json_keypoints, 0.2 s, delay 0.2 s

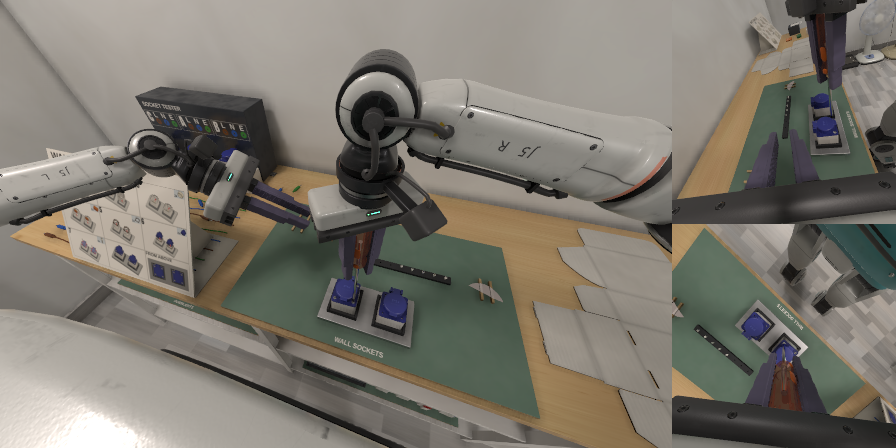R 347 53 218, 0 0 -100, -58 82 0, 25. L 431 188 215, 26 -79 -55, -96 -19 -19, 20. Base. Camera 145 25 544, 64 21 -74, 31 -95 0
{"right": {"points": [346.6, 53.2, 338.4, 359.6, 34.5, 218.5, 333.8, 71.2, 218.3]}, "left": {"points": [399.7, 282.7, 281.4, 411.6, 183.8, 211.6, 450.1, 191.2, 219.1]}, "base": [0.0, 0.0, 0.000]}

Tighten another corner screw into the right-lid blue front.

{"right": {"points": [346.3, 52.5, 331.0, 354.3, 46.3, 211.0, 338.6, 58.6, 211.0]}, "left": {"points": [399.7, 282.6, 281.4, 411.6, 183.7, 211.5, 450.1, 191.1, 219.0]}}
